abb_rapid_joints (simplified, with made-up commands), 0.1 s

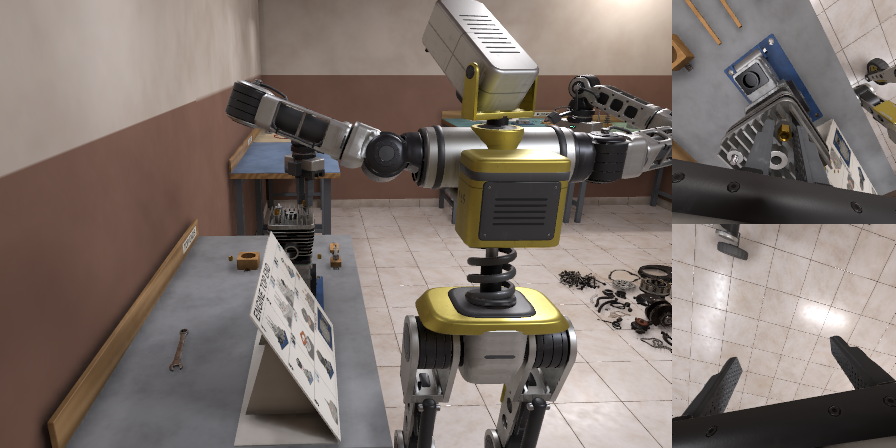R joints 93 68 -70 105 -83 111 -82, 400 -339 1141, 1 0 -100, 87 50 1, 100. L joints -21 112 13 111 -74 74 -21, 371 398 1050, 0 0 -100, -71 -70 0, 22. Torso joints 478. Base. Camera -977 339 1431, 95 -2 -32, -2 -100 0
T_ROB_R: MoveAbsJ [92.8,68.2,-70.5,105.3,-82.9,110.6,-81.5], v10, fine, tool0;
T_ROB_R: g_MoveTo 99.5;
T_ROB_L: MoveAbsJ [-20.9,111.8,12.5,110.6,-73.9,74.0,-20.9], v10, fine, tool0;
T_ROB_L: g_MoveTo 22.1;
Set_torso [478.2];
Set_base [0.0,0.0,0.0];

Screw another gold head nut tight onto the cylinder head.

T_ROB_R: MoveAbsJ [92.6,68.3,-70.5,105.5,-83.0,110.4,-81.5], v10, fine, tool0;
T_ROB_L: MoveAbsJ [-20.3,113.5,10.4,110.7,-72.8,72.1,8.7], v100, fine, tool0;
Set_torso [479.7];
